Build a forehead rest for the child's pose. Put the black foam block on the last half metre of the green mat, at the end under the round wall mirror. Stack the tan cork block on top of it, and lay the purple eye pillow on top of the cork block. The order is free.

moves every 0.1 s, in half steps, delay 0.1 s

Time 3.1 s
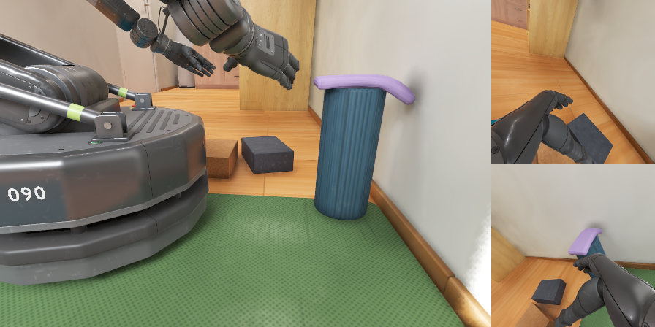C520 R506503395485543589599504515096t515488623i521606624m504606625r487607622l472604602e448438301 L466505507578559481478498403096t515512623i521394624m504394625r487393622l472396602e370425471

hold
R498508499e507504495 L498508499
R496526500499500502500e519516489 L496524500499500502500e503518495
R496542500e526532484 L496540500e506530492
R498540499e525538481 L498538499e505534494
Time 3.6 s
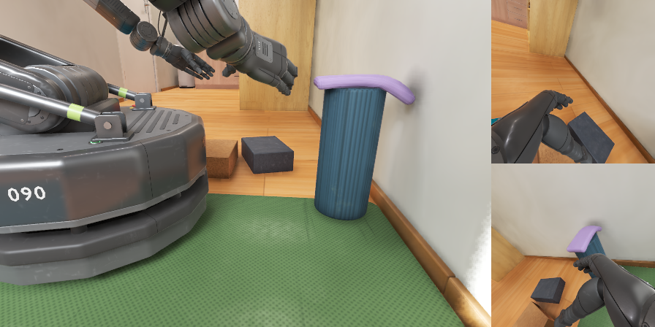C520 R505508395484543589599506515096t515488623i521606624m504606625r487607622l472604602e451442299 L465510507578560480478497403096t515512623i521394624m504394625r487393622l472396602e371428471

R503526499e522532482 L503528499e504528496
R508502502501500498500e519514485 L506506501501500498500e502516496
Re513500493 L505496503e501504498
R500496500501500498500 L502496501501500498500
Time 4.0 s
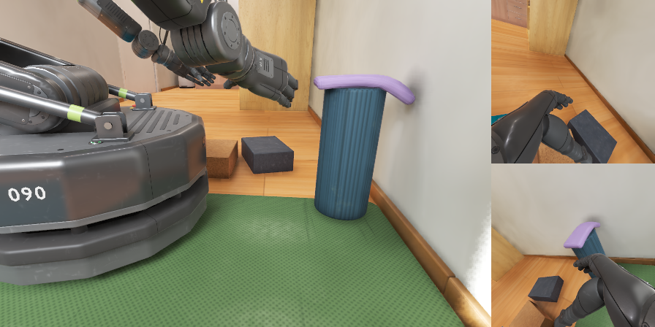C520 R506511395485543589599505515096t515488623i521606624m504606625r487607622l472604602e455446296 L466513507578560481478497403096t515512623i521394624m504394625r487393622l472396602e371432470

R498500499
hold
hold
Lt514491502i501494498m500497500
Lt545465498i502482491m500486497r499494498l499499499
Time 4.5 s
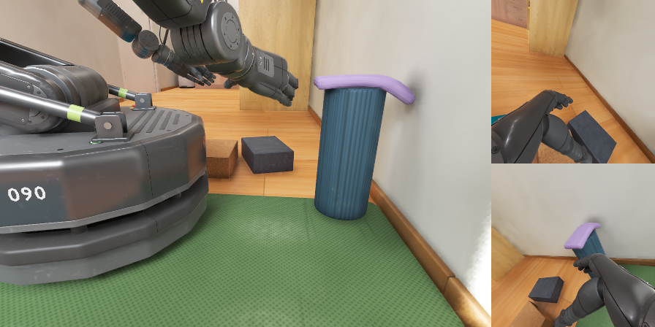C520 R506511395485543589599504515096t515488623i521606624m504606625r487607622l472604602e455446296 L466513507578559481478498403096t515512623i521394624m504394625r487393622l472396602e371432470

Lt560434481i504473484m500477494r498484493l497496498
Lt543413461i505469477m500465485r496469482l493489492
Lt504416453i504479483m500470483r496475485l489481483
Lt481443466r497479484l491487487
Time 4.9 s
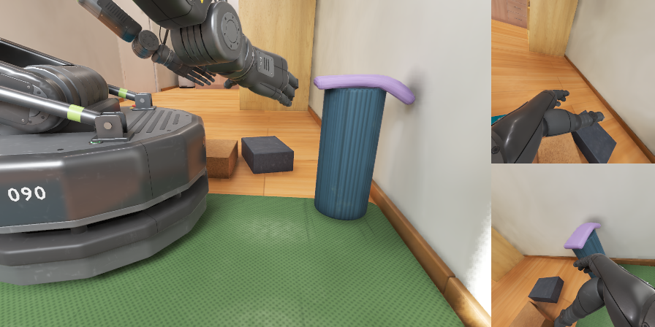C520 R506511395485543589599504515096t515488623i521606624m504606625r487607622l472604602e455446296 L466513507578559481478498403070t576454609i525369610m504370619r486377615l469393601e371432470

Lt479471482i500496495m501489489r498489490l495493492
Lt488490495i500497496m501494494l498497496
Lt494497500r500498497
L504500497495506506500t497499500
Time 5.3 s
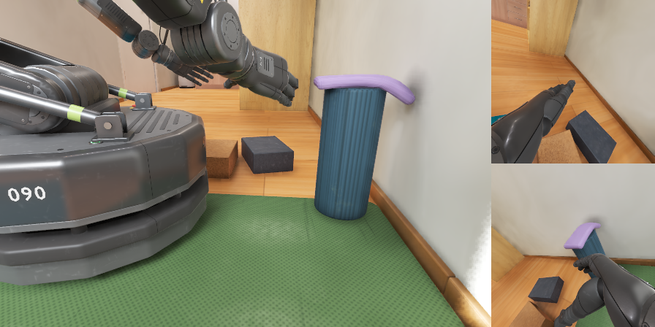C520 R506511395485543589599504515096t515488623i521606624m504606625r487607622l472604602e454446297 L466513507578559481478498403029t558397574i526358598m505347602r482355598l461381590e371432470

L510504494491512513500t501500500
L518508491487516518500t501500500l500499498
L525512490485520522500t499500500l499496495
L530512488483522525500t498499500
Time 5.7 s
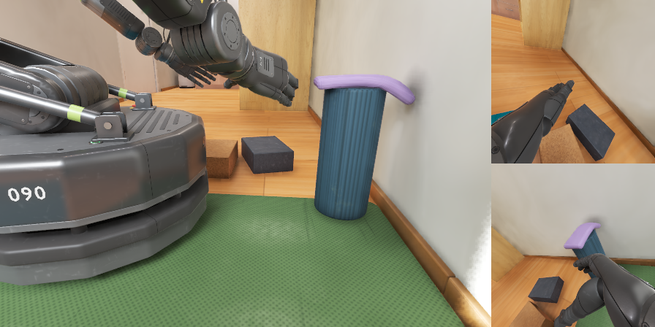C520 R506511395485543589599505515096t515488623i521606624m504606625r487607622l472604602e455446297 L468515505570565470470488405030t557397574i527357597m505347602r482355597l461381590e373433473

L533516487484522528500l499496495
L538520486486522529500
L544528484489522530500
L551534483493520532500t501501500
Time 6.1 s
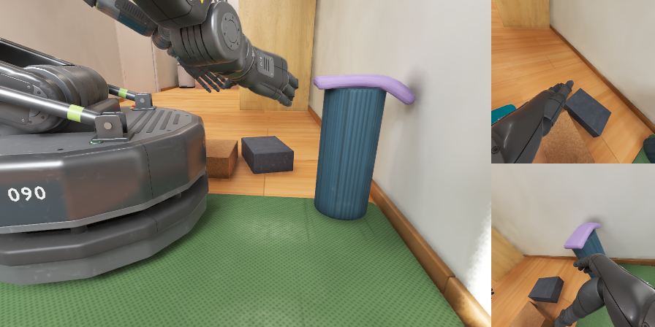C520 R506511395485543589599504515096t515488623i521606624m504606625r487607622l472604602e455446297 L474519502553571454460472412029t556396574i527357597m505347602r482355597l461380588e378440473

L558544477497520534500
L564554474503516535500t500500501
L570564468510514534500e598564506
L572572462517510533500e600556505
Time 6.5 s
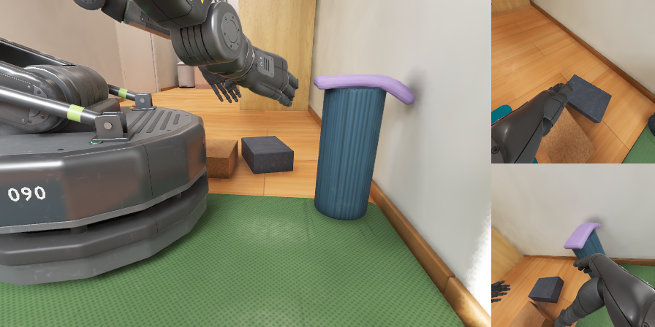C520 R506511395485543589599505515096t515488623i521606624m504606625r487607622l472604602e455446297 L485528498528579446457460419030t556397574i527357597m505347602r482355597l461380588e393453475

L570576463522506529500e599546507
L569582460528504525500e601540503
L563584462532502520500e603534500
L558582464534500517500e607526495
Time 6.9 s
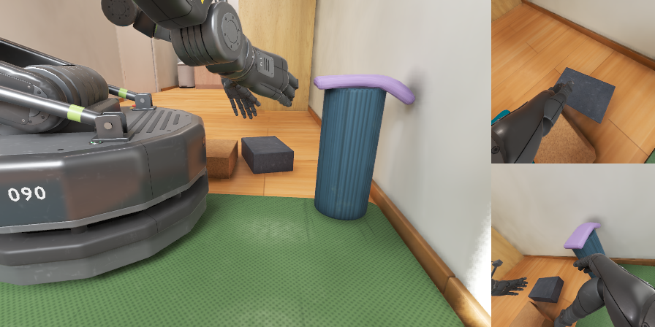C520 R506511395485543589599505515096t515488623i521606624m504606625r487607622l472604602e454446297 L499545490507590457462462416030t556396575i527357597m505347602r483355597l461380588e414463477

L555578465533498514500e614520492
L546564474530498512500e604512489
L531548482522500509500e584506488
L517526493513500504500e550500494
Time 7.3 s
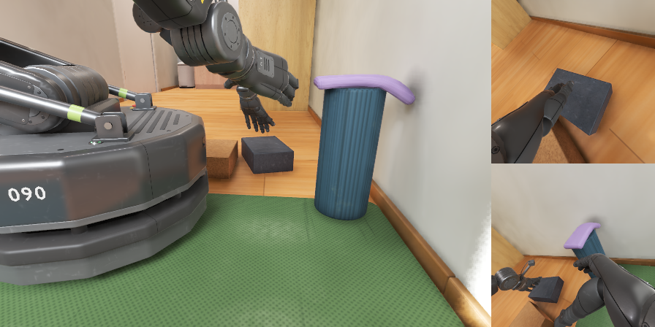C520 R506511395485543589599505515096t515488623i521606624m504606625r487607622l472604602e454446296 L511562484496597478466478409030t556396575i527357597m505347602r483355597l461380588e436468475

L505508498
hold
hold
hold
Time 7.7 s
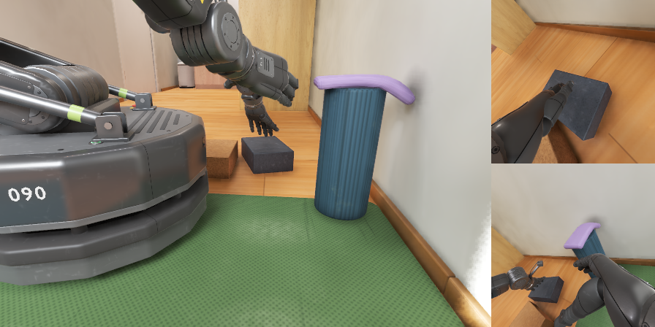C520 R506511395485543589599505515096t515488623i521606624m504606625r487607622l472604602e454446296 L513566483494598484466483408030t556396575i527357597m505347602r483355597l461380588e443468475

hold
L498496499
hold
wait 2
L497516501
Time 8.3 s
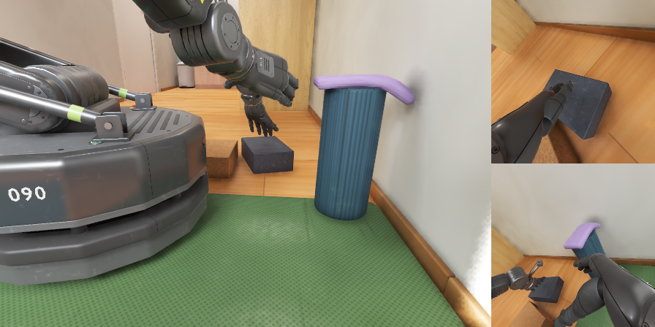C520 R506511395485543589599505515096t515488623i521606624m504606625r487607622l472604602e454446296 L513565483494598484466482408030t556396575i527357597m505347602r483355597l461380588e442468475

L497534501
L496544500
L497542501
L496536500
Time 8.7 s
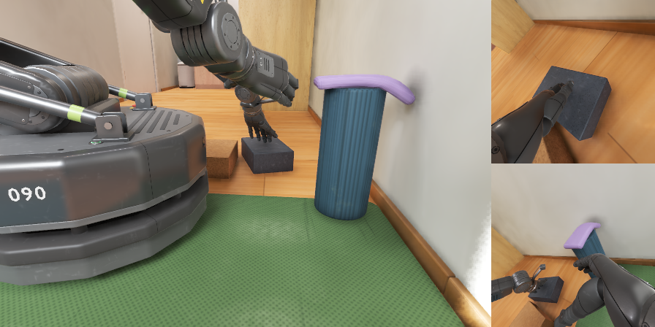C520 R506511395485543589599505515096t515488623i521606624m504606625r487607622l472604602e454446296 L512573483494598484466482408030t556396575i527357597m505346601r483355597l461380588e447468473

L495530497
L492522480495504502500m500502503r500500501
L488512456492510503500m500505507
L486504435489514504500m500508510
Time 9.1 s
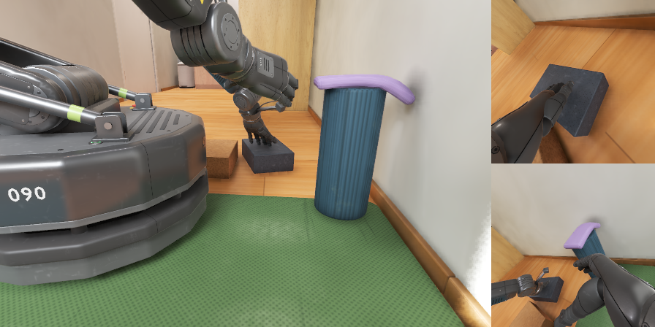C520 R506511395485543589599505515096t515488623i521606624m504606625r487607622l472604602e454446297 L511577481494599486464485408034t556396575i527355595m504340593r482353595l461380588e452467470

L483500422489516504500m501509512r500501501
L480498419489518504500i500502502m502508510r500501501
L478498418489518504500m502509511
L478498418491518504500m502510512r500501501
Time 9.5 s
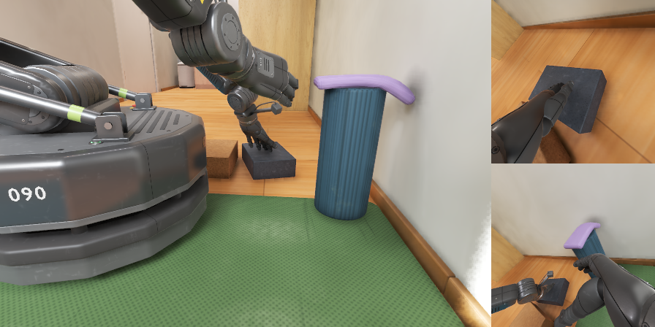C520 R506511395485543589599505515096t515488623i521606624m504606625r487607622l472604602e454446296 L508576465491598483453481414032t556396575i526357597m503342596r482354597l461380588e446468465

L477498417491518504500m503510512
L475498420491516504500m503511513
L474498422491516504500i500499500e487500482
L477498430491514504500m504511512e491500487
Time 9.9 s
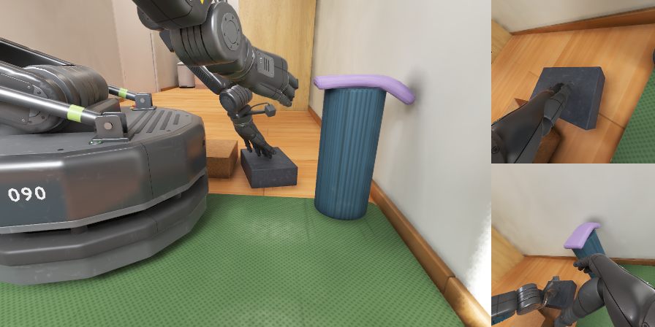C520 R506511395485543589599505515096t515488623i521606624m504606625r487607622l472604602e454446296 L504576451488598482445478419031t556396575i526357597m503343598r482355597l461379588e443468461

L479500443491512504500m504511512e494500495
L485496463494508504500i500500499m504511512e494500504
L489488481i500499498m504512512e491500513
L495474493
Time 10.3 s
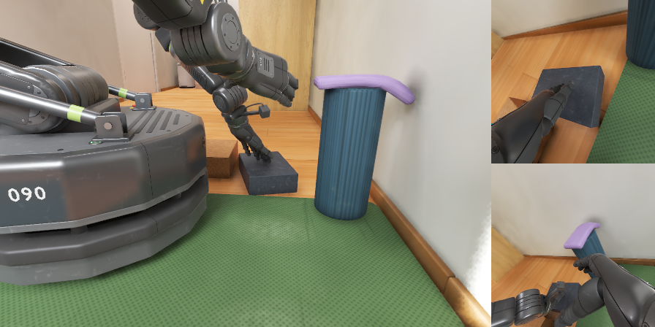C520 R506511395485543589599505515096t515488623i521606624m504606625r487607622l472604602e454446296 L501574442485597482440476423029t556396575i526357598m505348604r482355597l461379588e441469460

L497458496i500499498m502510509
L498446499m500502501
L499444502m498493493
L499464502m497491491
